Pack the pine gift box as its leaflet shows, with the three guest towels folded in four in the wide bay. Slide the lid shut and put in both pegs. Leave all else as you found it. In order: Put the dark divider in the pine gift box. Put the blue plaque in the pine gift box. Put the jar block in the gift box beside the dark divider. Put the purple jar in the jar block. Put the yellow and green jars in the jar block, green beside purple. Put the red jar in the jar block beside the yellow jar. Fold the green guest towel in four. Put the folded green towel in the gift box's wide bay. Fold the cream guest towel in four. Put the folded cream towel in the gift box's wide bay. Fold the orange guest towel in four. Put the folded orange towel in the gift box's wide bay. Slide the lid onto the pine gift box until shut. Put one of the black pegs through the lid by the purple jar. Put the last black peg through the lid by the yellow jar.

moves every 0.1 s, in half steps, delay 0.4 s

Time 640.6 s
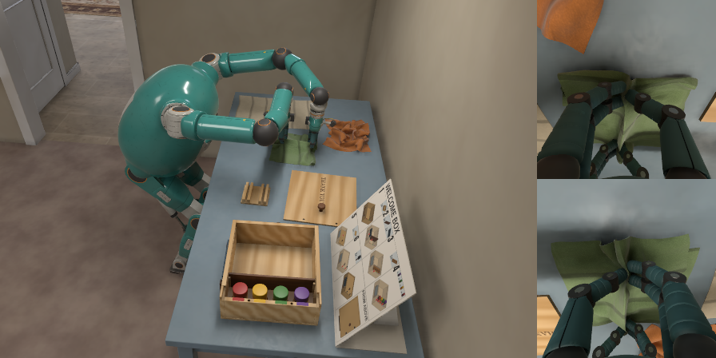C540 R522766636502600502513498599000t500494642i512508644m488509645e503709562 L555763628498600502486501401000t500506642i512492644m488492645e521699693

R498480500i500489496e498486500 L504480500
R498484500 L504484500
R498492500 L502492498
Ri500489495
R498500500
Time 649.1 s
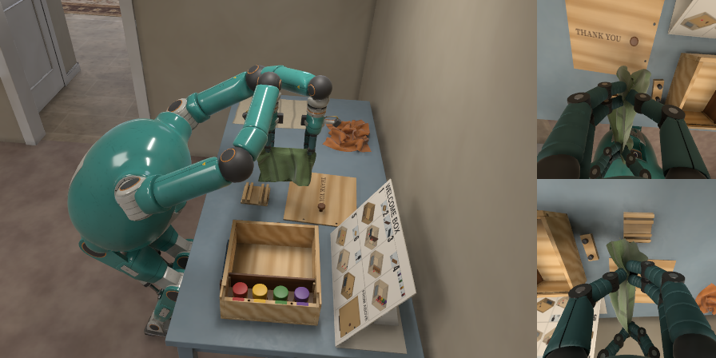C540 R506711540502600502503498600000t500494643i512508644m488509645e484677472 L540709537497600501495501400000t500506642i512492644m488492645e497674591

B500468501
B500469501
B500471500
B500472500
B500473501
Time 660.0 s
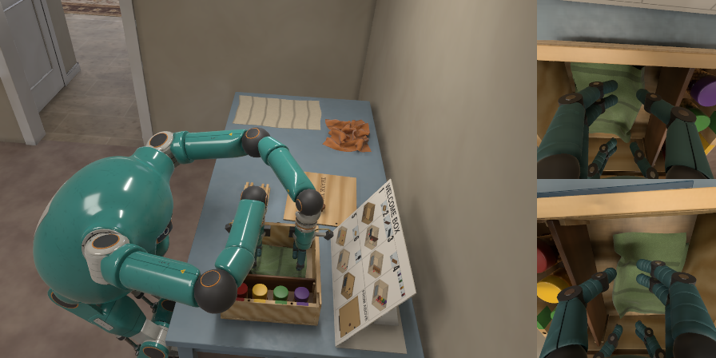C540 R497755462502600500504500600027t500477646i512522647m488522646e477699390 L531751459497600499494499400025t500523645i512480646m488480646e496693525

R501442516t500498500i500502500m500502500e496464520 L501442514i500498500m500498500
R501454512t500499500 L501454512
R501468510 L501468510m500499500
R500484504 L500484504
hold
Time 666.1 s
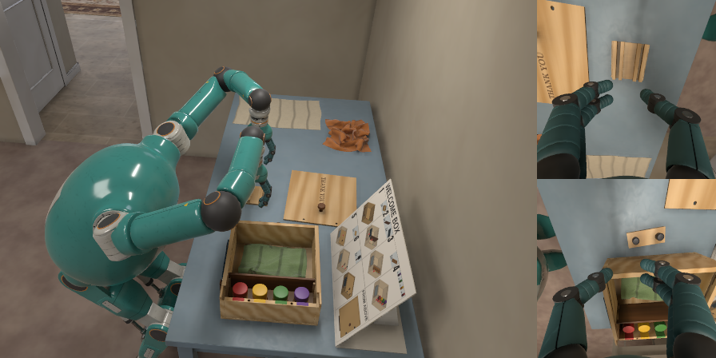C540 R494734503501600501600499494038t500472646i512527647m488527647e478676428 L499732558502600500400502507037t500528645i512473647m488474647e465690622

B500530500
B500531499
B500532499
B500534500
B500535500
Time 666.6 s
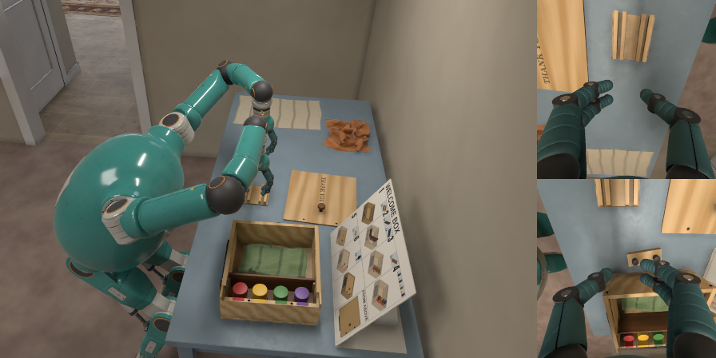C540 R496734518501600501600499494038t500472646i512527647m488527647e479676443 L500732573502600500400502507037t500528645i512473647m488474647e466690637

B499536499
B499536499
B500537500
B500537500
B500538499
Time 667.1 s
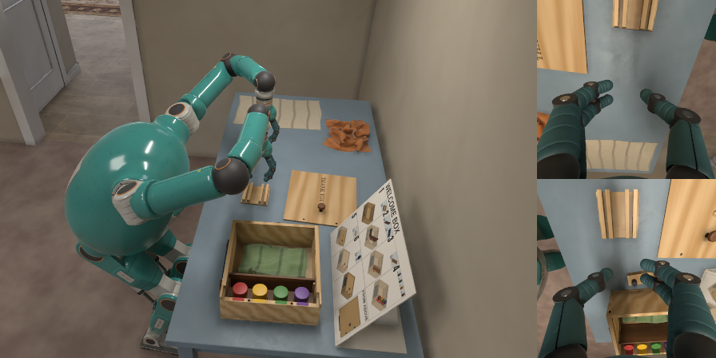C540 R498734536501600501600499494038t500472646i512527647m488527647e481676461 L503732591502600499400502508037t500528645i512473647m488474647e469690655

B500539499
B500540499
B499540500
B499540500
B500540499
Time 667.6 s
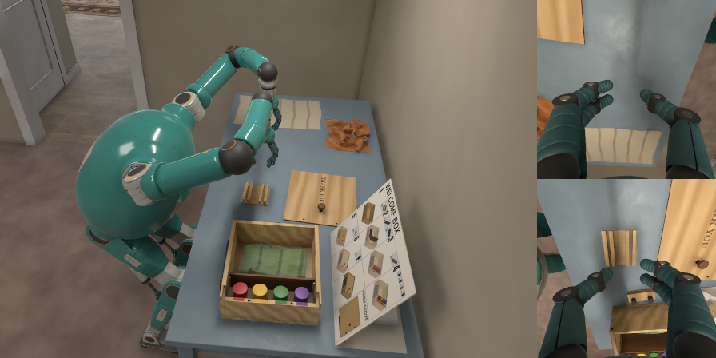C540 R501734556501600501600499493038t500472646i512527647m488527647e483676481 L505732611502600500400502508037t500528645i512473647m488474647e471690675

B500540499
B500540499
B500541500
B500541500
B500540499
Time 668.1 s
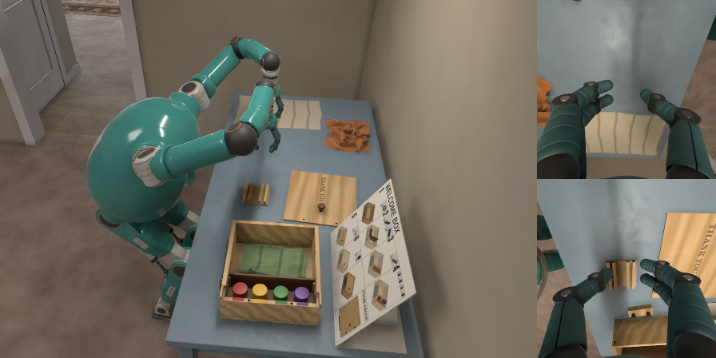C540 R503734578501600501600499493038t500472646i512527647m488527647e486676502 L508732633502600499400502508037t500528645i512473647m488474647e474690696

B499540499
B499539499
B500539500
B500539500
B500539499
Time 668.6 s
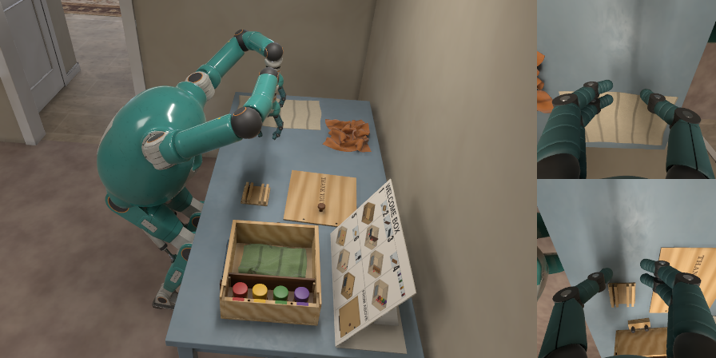C540 R506734600501600501600499493038t500472646i512527647m488527647e489676524 L511732655501600499400502508037t500528645i512473647m488474647e477690718

B500538499
B500536500
B499536500
B499535499
B500534499
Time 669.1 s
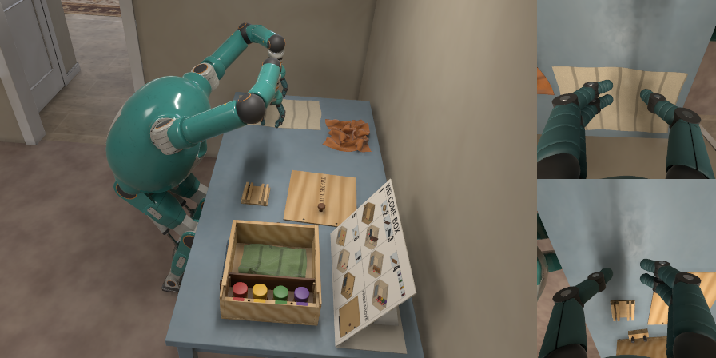C540 R509734621501600501600499493038t500472646i512527647m488527647e491676546 L514732676501600499400502509037t500528645i512473647m488474647e480690740

B500533500
B500532500
B500531499
B500530499
B500528500
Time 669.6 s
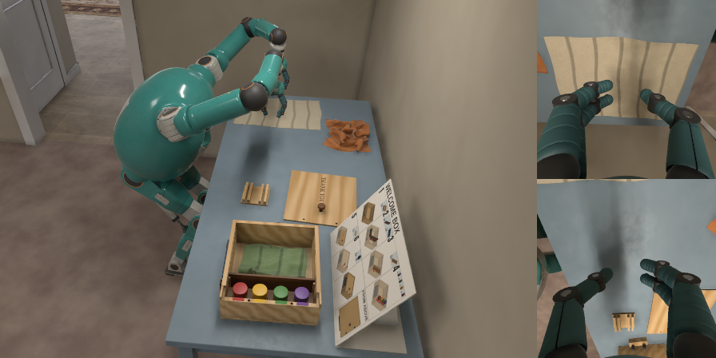C540 R511734640501600501600499492038t500472646i512527647m488527647e493676565 L516732695502600499400502509037t500528645i512473647m488474647e483690759

B500527500
B500526499
B500524499
B499523500
B499521500
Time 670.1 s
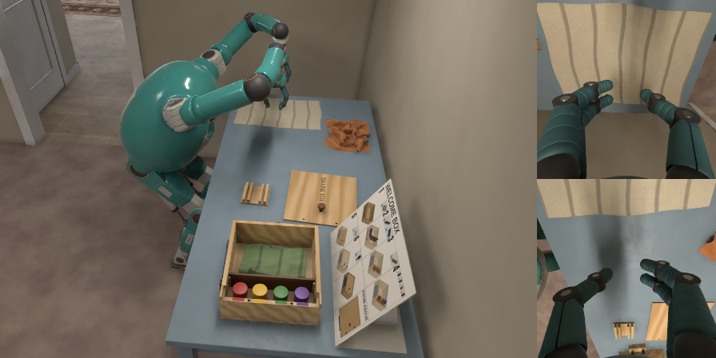C540 R513734656501600501600499492038t500472646i512527647m488527647e495676581 L518732711501600499400502509037t500528645i512473647m488474647e485690775

B500519500
B500518500
B500516500
B500515500
B500513500
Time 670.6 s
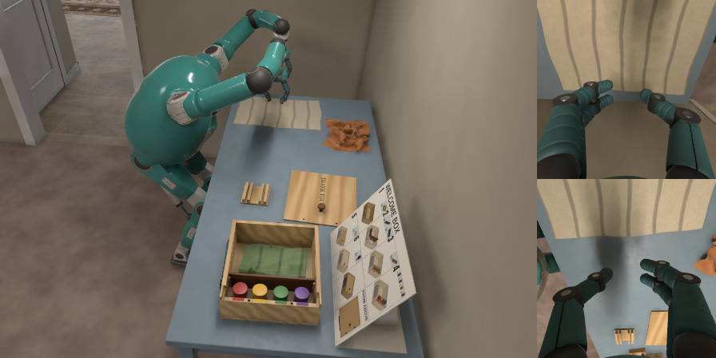C540 R514734669501600501600499492038t500472646i512527647m488527647e497676594 L520732724502600499400502509037t500528645i512473647m488474647e487690788

B500511499
B500509499
B500508500
B500506500
B500504500
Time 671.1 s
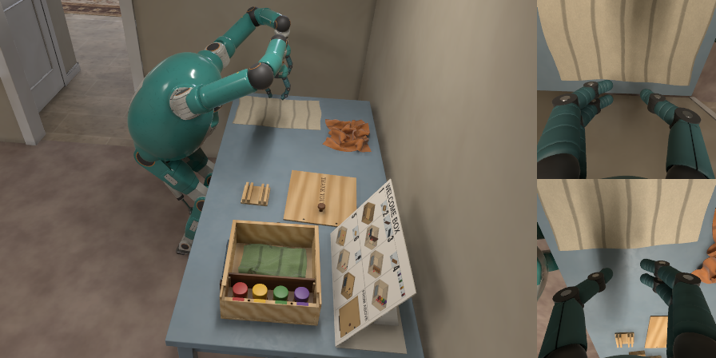C540 R516734677501600501600499492038t500472646i512527647m488527647e498676603 L521732732502600499400502509037t500528645i512473647m488474647e488690797

hold
hold
hold
R500512500 L500512500
R500526502 L498526502
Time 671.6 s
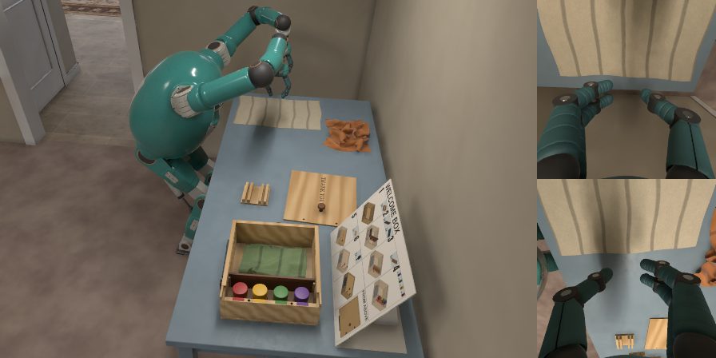C540 R516734680501600501600499492038t500472646i512527647m488527647e498676606 L522732735501600499400502509037t500528645i512473647m488474647e489690800

R500540502 L498540502
R500550502 L498550502500498500500
R502558502 L498558504
R502560504500498500500 L500560504
R500562504e512526503 L498560502
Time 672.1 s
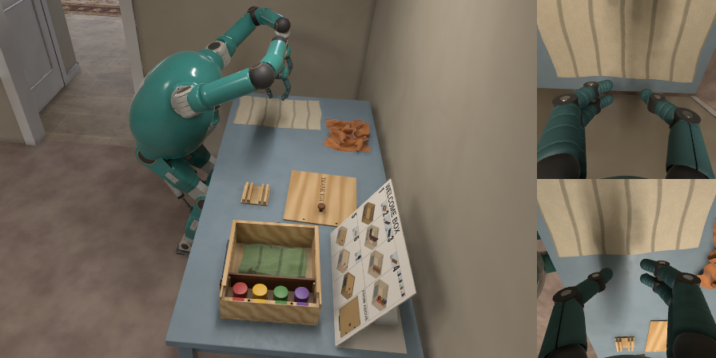C540 R516738680501600501600499492038t500472646i512527647m488527647e499678606 L521736735501600500400502509037t500528645i512473647m488474647e489691801

R500562502e510522503 L498560502
R500560502 L498560502500498500500
R500556502 L498556502
R502546502 L498546502
R502534502 L498532502
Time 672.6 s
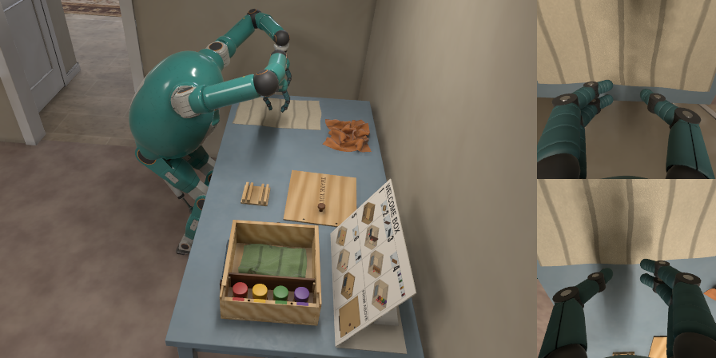C540 R516754681501600501600499493038t500472646i512527647m488527647e503685607 L521752735501600500400501508037t500528645i512473647m488474647e488695803

R500524502 L498524500
R500520500 L500520500
R500520500 L500518500
R500518500 L500518500
R500518500 L500518500
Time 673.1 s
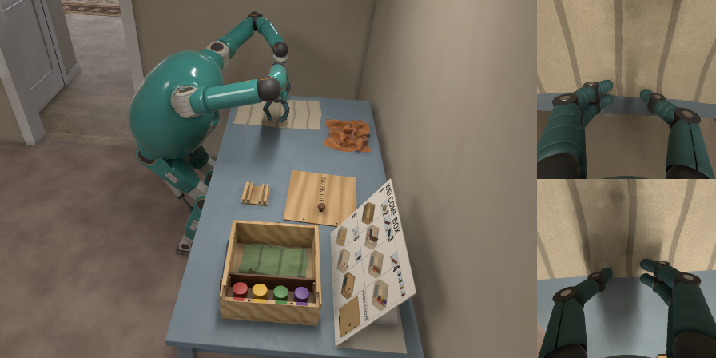C540 R516766681501600501600499493038t500472646i512527647m488527647e505691608 L521764736501600500400501507037t500528645i512473647m488473647e489698803

R500516500 L500516500
R500510498
hold
L500506500
Lm500499500
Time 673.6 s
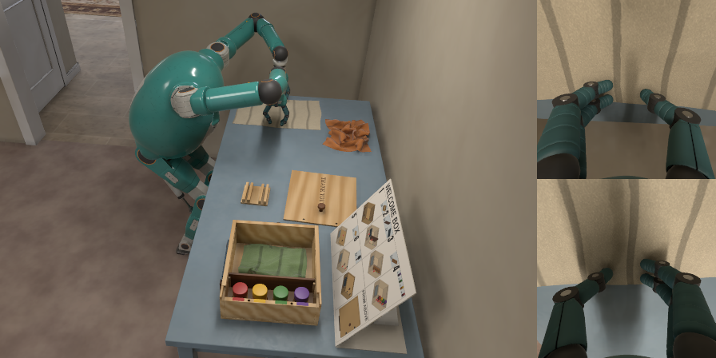C540 R516771681501600501600499493037t500472645i512527647m488527647e506694609 L521769736501600500400501507037t500528645i512473647m488473647e490700803

R500510500500500498500m500499500
Rt500499501
L500508500
Rt500505499i500495499m500496499 Lt500494499i500505499m500504499
Rt500511497i500490498m500491498 Lt500487497i500510498m500510498
Rt500515496i500488497m500488497 Lt500482494i500514496m500514496
R502508498t500511497m500491498 Lt500486495i500512497m500512497
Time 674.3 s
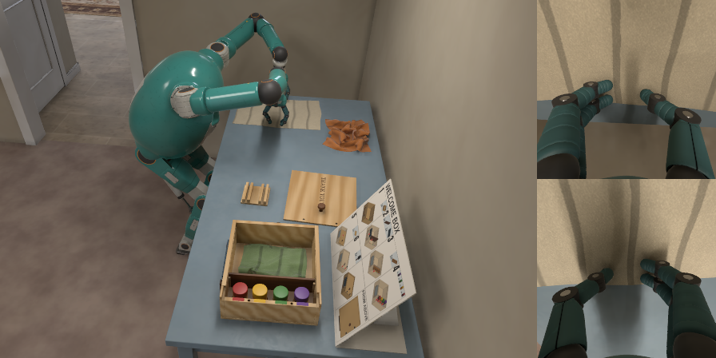C540 R516771682501600502600499493037t500473645i512527647m488527646e507695608 L521769736502600500400502507037t500528645i512473646m488473646e490700803

Rt500504500i500496500m500496500 Lt500494499i500506499m500506499
Rt500499501 Lt500502503i500501502m500500502
Rt500497502i500501502m500501502 Lt500505503i500498502
Rt500497502m500502502 Lt500505502m500497502
Rt500494502i500504501m500504501 Lt500507502i500495502m500495502
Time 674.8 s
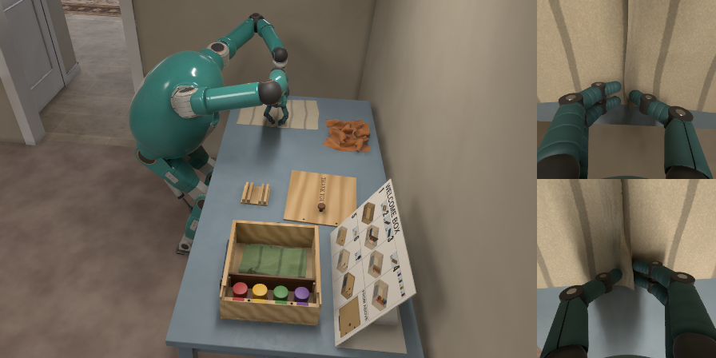C540 R516772681501600501600499493013t500486642i512516644m488516644e507695609 L521770736502600500400502507008t500511640i512486643m488486643e490700803

Rt500492503i500506502m500506502 Lt500509503i500492502m500492502
Rt500491503i500507502m500507502 Lt500510503i500491502m500491502
Rt500491503i500507502m500507502 Lt500510503i500491502m500491502
Rt500491502i500507501 Lt500509503i500492502m500492502
Rt500491502i500506501m500505502 Lt500509502i500493502m500493502
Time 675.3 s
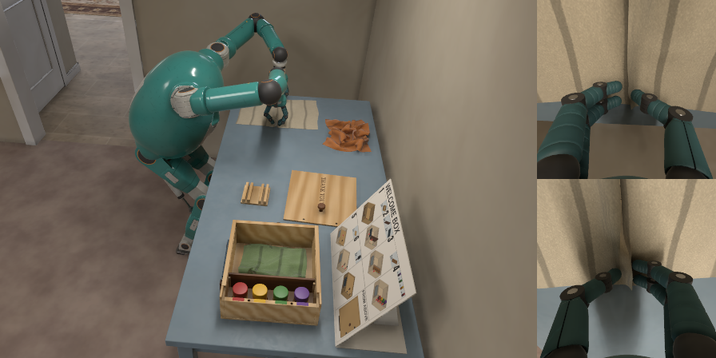C540 R516772681502600501600498493016t500484643i512517645m488517645e507695609 L521770736502600500400502507013t500515643i512485644m488485644e490700803

Rt500491502i500505501m500505502 Lt500508502
Rt500500501i500499500m500500501 Lt500500501i500501500m500500501
Rt500506499i500494499m500496499 Lt500491498i500506499m500506499
Rt500512496i500489497m500492497 Lt500484495i500512497m500511497
Rt500514496i500489497m500490497 L502508502t500481493i500514496m500514496
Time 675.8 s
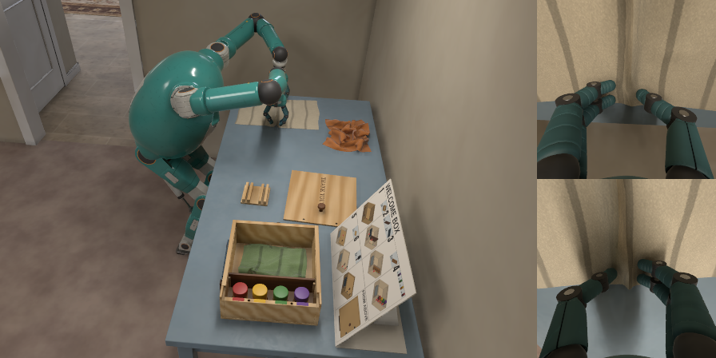C540 R516771681502600502600498493028t500478645i512524647m488522646e506694608 L521769736502600500400502507029t500523645i512477646m488477646e490700803

Rt500508498i500493499m500494499 Lt500489496i500509497m500509497
Rt500501501i500498501m500498501 Lt500498500i500503500m500503500
Rt500498502m500501502 Lt500504504i500499502m500499502
Rt500497501i500501501 Lt500505503m500498502
Rt500496501i500503501m500503501 Lt500507503i500496502m500496502
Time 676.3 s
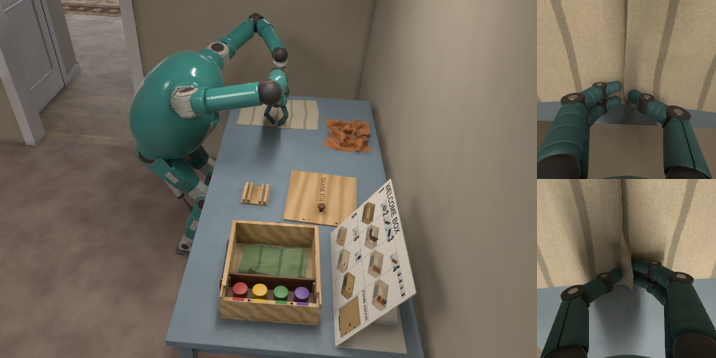C540 R516772681502600501600498493009t500488642i512515644m488515644e507695609 L521770736502600500400502507004t500508640i512488643m488487643e490700803

Rt500493502i500505502m500505502 Lt500510503i500493502m500493502
Rt500493502i500506502 Lt500510503i500492502m500492502
Rt500492503i500506502m500506502 Lt500511503i500491503m500492503
Rt500492503i500506502m500506502 Lt500510503i500492503m500492503
Rt500498501i500501501m500501501 Lt500502501i500498501m500498501
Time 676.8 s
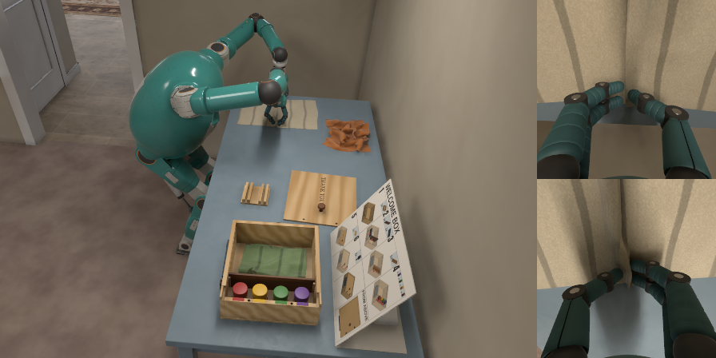C540 R516772681502600501600498493010t500487643i512514645m488514645e507695609 L521770736502600500400502507005t500510642i512489644m488488644e490700803

Rt500503500i500497500m500497500 Lt500495500i500503500m500502500
Rt500506498i500494498m500494499 Lt500490497i500507498m500507498
Rt500507498i500494498 Lt500487496i500509497m500509497
Rt500511496i500491497m500492497 Lt500486494i500511496m500511496
Rt500509497i500492498m500493498 Lt500492497i500507498m500507498
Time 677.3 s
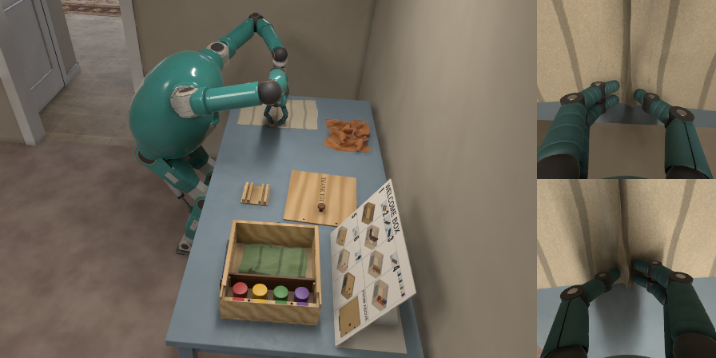C540 R516771681502600501600498493017t500483644i512517646m488517646e506694609 L521769736502600500400502507019t500518645i512483646m488482646e490700803

Rt500506498i500495499m500495499 Lt500498500i500503500m500503500
Rt500501500i500498500m500498500 Lt500502502i500500501m500500501
Rt500502499i500497500m500498500 Li500501501
Ri500498500 Lm500500501
Rt500508497i500494498m500494499 Lt500497500i500504500m500503500
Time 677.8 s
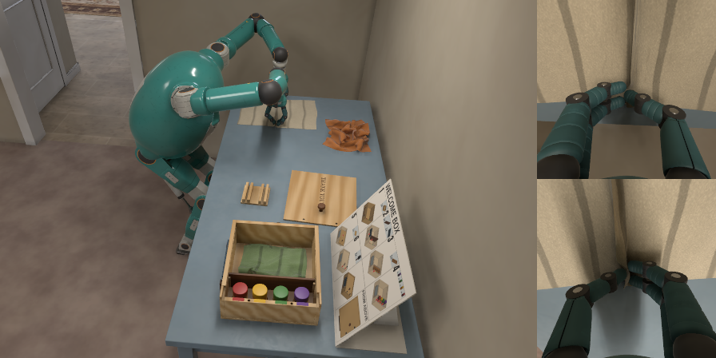C540 R516772681502600501600498493000t500492642i512509644m488510643e507695609 L521770736502600500400502507000t500505640i512491643m488491643e490700803

Rt500512495i500490497m500491497 Lt500495499i500505499m500504499
Rt500513494i500489496m500490496 Lt500490495i500509496m500509496
Rt500514493m500489496 Lt500489494i500511495m500510496
Ri500489495 Lt500488494i500512495m500510496
hold
Rm500488496
Lt500489494i500512495m500507497
hold
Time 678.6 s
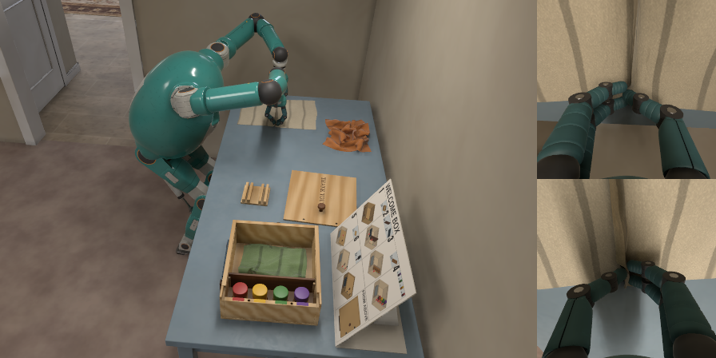C540 R516772681502600501600498493000t500492643i512508644m488509644e507695609 L521770736502600500400502507000t500503641i512493644m488496643e490700803

Ri500488495
hold
Lt500488494i500513495
Rt500515493
R500500498 L500500500m500507497
R500494498 L500494500i500513494
R500484500t500515492m500488495 L500484502t500488493i500513494m500508497
R500476500i500487495 L500476502t500488493
R500470500e494480500 L500472500m500509497
R500466500e492476501 L502468500i500509496m500509496
R500462500t500516492m500488495e492476499 L502464500t500488494e492484501
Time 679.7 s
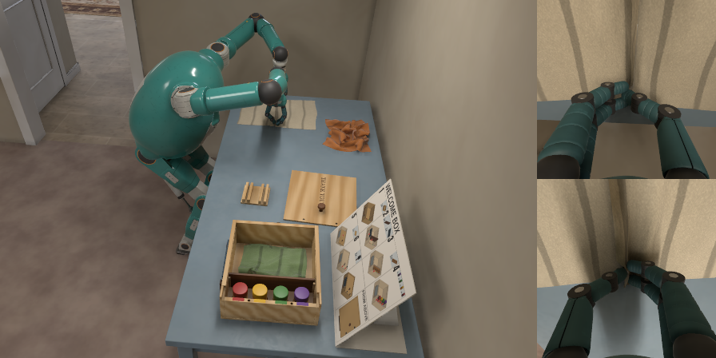C540 R516771681501600501600499493000t500492643i512508645m488508645e506694608 L521769736501600500400501507000t500501641i512497644m488497643e490700803

R500458500 L500460500
R498454500 L500456500i500510495
R498454498i500487494m500487494 L498454500t500487493m500510496
R496452494 L496454496
R491452493 L496454494i500511495m500510495
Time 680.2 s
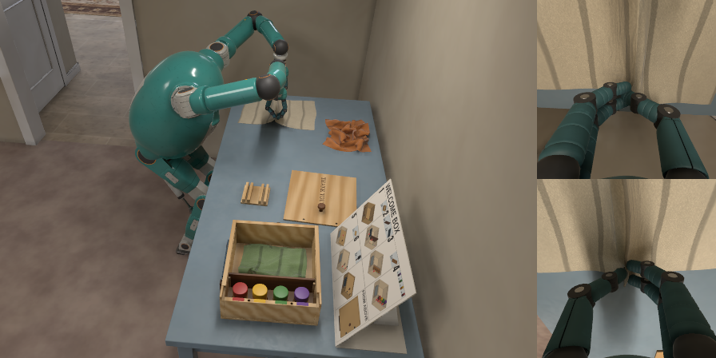C540 R516762681502600501600498493000t500492643i512508645m488508645e505689608 L521760736502600500400502507000t500501642i512498644m488498644e488697804

R489456493 L493456493t500487492m500511495
R487458489 L489456491
R485458487 L487458487t500486492
R481458486e483474485 L485458485
R479460484e480472482 L483460485i500512494
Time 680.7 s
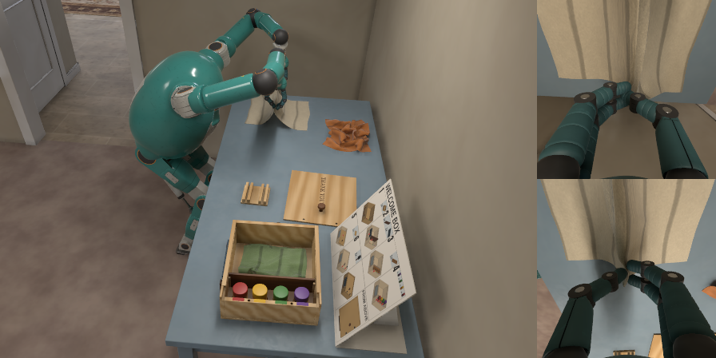C540 R515749680502600501600498493000t500492644i512508645m488508645e502683606 L520747735502600500400502507000t500500642i512498644m488498644e487694803

R476460482 L481460484m500511494
R476464480 L478464480
R474466476 L478466478500500500500
R474468474500500502500 L478466476
R474470474 L478468474
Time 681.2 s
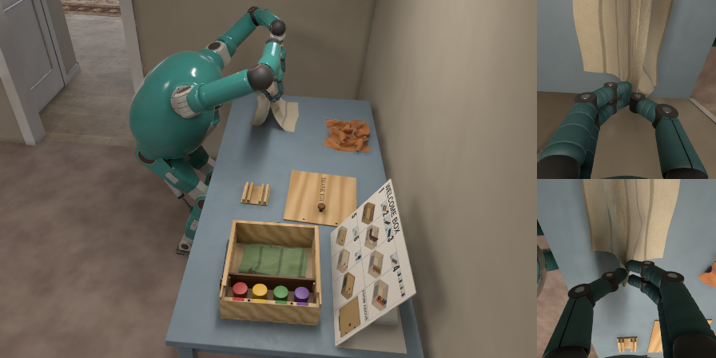C540 R510737676502600501600498493000t500492644i512508645m488508645e498677602 L516736731502600500400502507000t500500643i512499644m488498645e489691801

R476474472 L479474470e514478479
R475476468498502500500 L479476468
R473478466 L479478466500502500500
R473482464500502502500 L477482464500504500500
R475486462500504502500 L477484462500504500500
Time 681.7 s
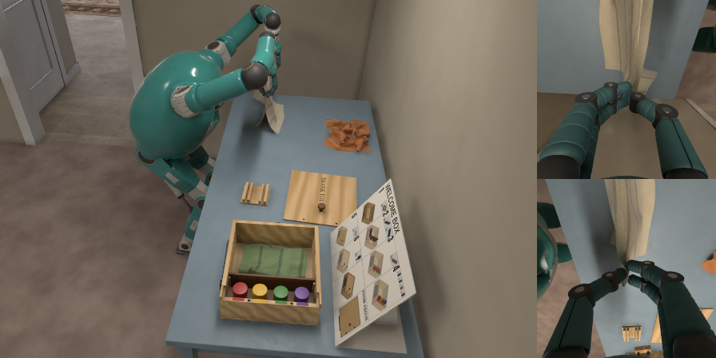C540 R503728670502600501600499493000t500492644i512508645m488508645e493673596 L509726725502600499400502507000t500500643i512499644m488498645e493687796

R475486460 L479486460
R475488460 L481488461498504500500
R475488464500502502500e469494464 L481488463
R477490466498504502500e471494468 L481490465500502502500
R479490470 L483492469500502502500
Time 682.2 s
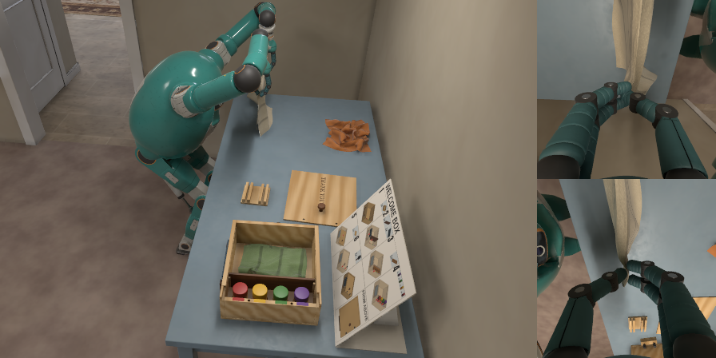C540 R496723660501600501600499490000t500492644i512508645m488508645e487671587 L503721715502600500400502510000t500500643i512499645m488498644e498681788

R484492473500502500500 L486492473500502500500
R486492479 L488492479500502500500e504484478
R486494481 L488494481500502500500
R489496485 L491496485
R495498488500502500500 L495498490
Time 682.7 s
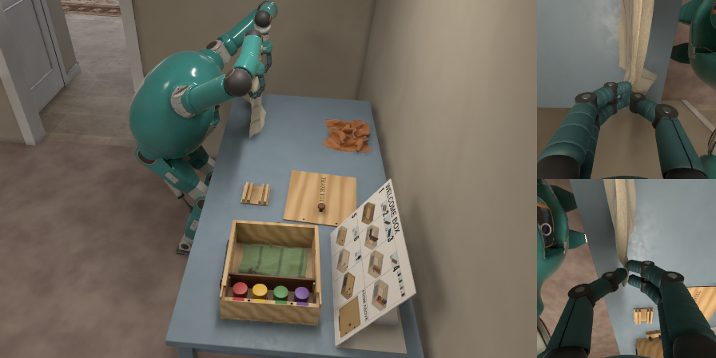C540 R490720651501600500599499488000t500492644i512508645m488508645e479670578 L498718705501600499401502512000t500500643i512499645m488498644e503677779

L498498496
hold
hold
hold
hold
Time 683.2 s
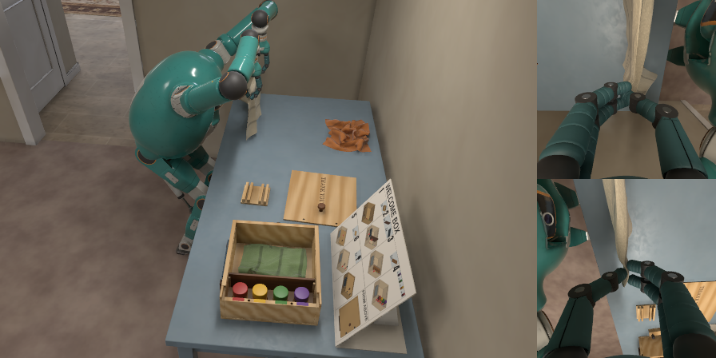C540 R488719646501600501599499487000t500492644i512508645m488508645e476671573 L496717701502600499401502513000t500500643i512499644m488498644e504674774

hold
hold
hold
hold
hold
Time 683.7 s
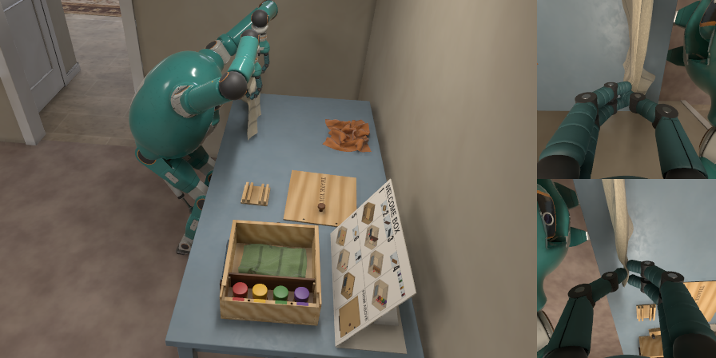C540 R488719646501600501599499487000t500492644i512508645m488508645e476671573 L496717701502600499401502513000t500500643i512499644m488498644e504674774

hold
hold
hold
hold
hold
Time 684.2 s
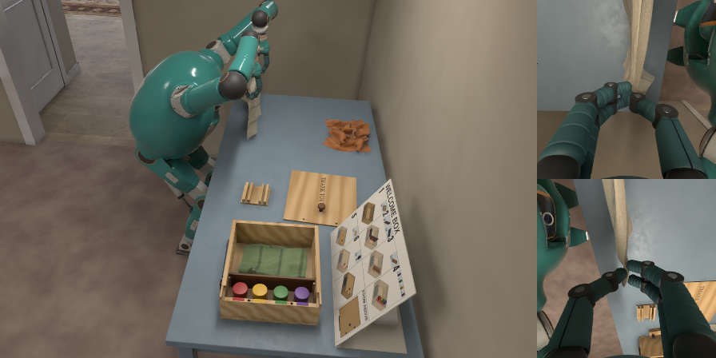C540 R488719646501600501599499487000t500492644i512508645m488508645e476671573 L496717701502600499401502513000t500500643i512499644m488499644e504674774

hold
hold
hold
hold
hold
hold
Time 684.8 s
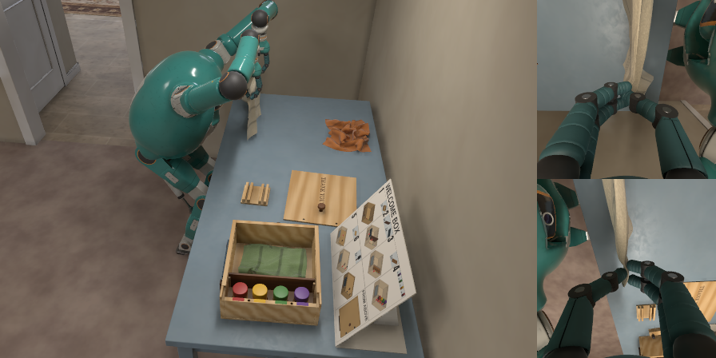C540 R488719646501600501599499487000t500492644i512508645m488508645e476671573 L496717701502600499401502513000t500500643i512499644m488499644e504674774

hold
R504504500 L506506500
R512508499 L514510499
R518514497 L518514499
R522516496 L520516496
R524518496 L526518496
R528520496 L528520496
R530524496 L532524495
R532526495 L534526495
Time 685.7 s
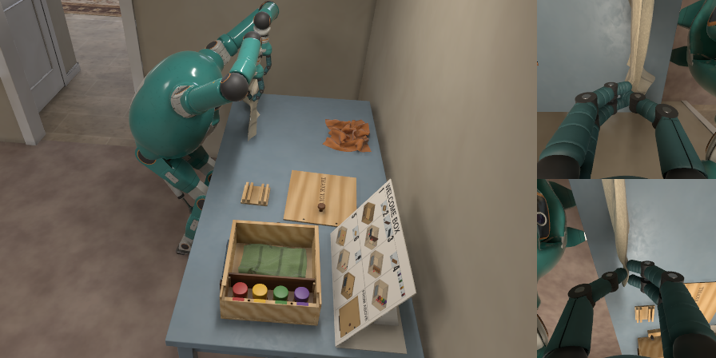C540 R490721646501600501599499487000t500492644i512508645m488508645e476672573 L499719701502600499401502513000t500500643i512499644m488499644e505675774

R534528495 L534528495e506510500
R536528495 L534528495
R536528495 L534528495
R534528495 L532530495
R534530493e508510501 L534530495
